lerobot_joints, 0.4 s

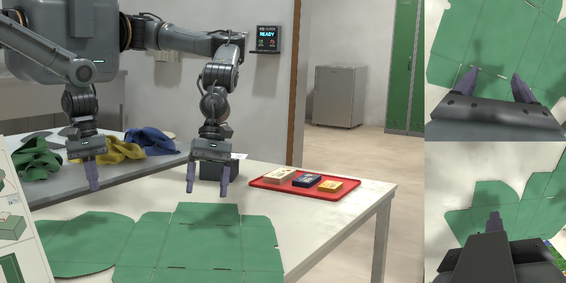R joints 102 32 -124 122 -57 -19 28, 419 -139 89, 24 5 -97, 52 84 18, 0. L joints 84 23 -99 75 -54 -2 -68, 618 55 91, 24 -31 -92, -52 -84 15, 73. Torso joints 398. Base. Camera 1584 -776 465, -74 65 -19, 65 76 3
{"right_j1.pos": 102.3, "right_j2.pos": 31.7, "right_j3.pos": -124.1, "right_j4.pos": 122.1, "right_j5.pos": -56.9, "right_j6.pos": -18.9, "right_j7.pos": 27.6, "right_grip.pos": 0, "left_j1.pos": 83.6, "left_j2.pos": 22.5, "left_j3.pos": -99.4, "left_j4.pos": 74.9, "left_j5.pos": -54.1, "left_j6.pos": -2.5, "left_j7.pos": -68.3, "left_grip.pos": 77, "t1.pos": 398.2, "forward.pos": 0.0, "left.pos": 0.0, "turn_left.pos": 0.0}

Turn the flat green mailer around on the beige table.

{"right_j1.pos": 91.8, "right_j2.pos": 31.3, "right_j3.pos": -125.3, "right_j4.pos": 115.1, "right_j5.pos": -51.5, "right_j6.pos": -25.8, "right_j7.pos": 20.3, "right_grip.pos": 0, "left_j1.pos": 77.3, "left_j2.pos": 19.4, "left_j3.pos": -102.1, "left_j4.pos": 67.8, "left_j5.pos": -47.4, "left_j6.pos": -3.3, "left_j7.pos": -72.9, "left_grip.pos": 4, "t1.pos": 399.6, "forward.pos": -0.1, "left.pos": 0.0, "turn_left.pos": 0.0}
